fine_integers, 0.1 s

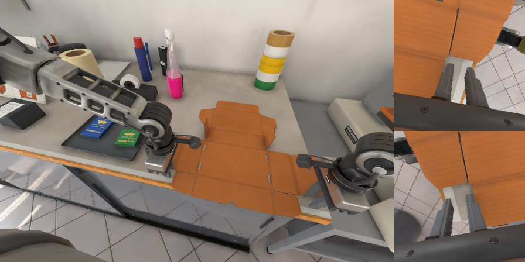R 343 -248 38, 0 0 -100, 100 3 0, 22. L 329 164 38, 0 0 -100, -100 -4 0, 19. Base. Head 14 46. Camera 118 20 459, 68 17 -72, 25 -97 0
34318,-24813,3782,-21826,-22594,-66,2161,32928,16385,3758,22598,-21810,71,1884,0,0,0,2495,7976

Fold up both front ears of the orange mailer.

33492,-25044,3236,-21824,-22594,51,2161,32079,16567,3230,22577,-21794,3,1884,4,1,-2,2490,7976
